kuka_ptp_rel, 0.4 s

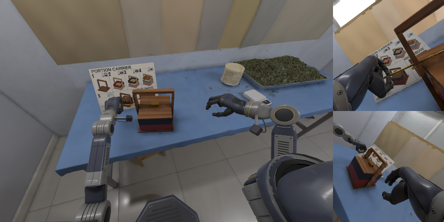R joints 93 37 -54 114 88 -78 -38, 431 -301 985, 44 30 -85, 69 49 53, 26, tips 15 27 124, 23 67 125, 6 67 125, -10 40 66, -22 39 60. L joints 4 20 -11 90 3 -30 7, 659 138 894, 66 -14 -74, -75 0 -66, 0, tips 18 -37 106, 19 -52 107, 7 -45 63, -11 -43 56, -22 -42 51. Torso joints 521. Base. Head -12 47. Camera 111 -18 1382, 67 -14 -73, -21 -98 0

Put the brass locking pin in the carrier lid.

L: PTP_REL {A1 -6.87, A2 -0.29, A3 1.75, A4 0.11, A5 -10.26, A6 -0.46, A7 9.21}
L: GRIP(0.2)
